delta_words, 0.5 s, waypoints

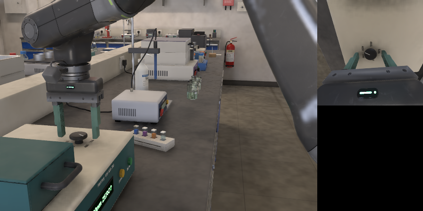R -178 253 676, 0 100 0, -99 0 14, 69. Camera 1250, 0 27 96, 100 0 0

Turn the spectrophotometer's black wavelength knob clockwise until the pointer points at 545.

R down 9 tipaway 0 close 40
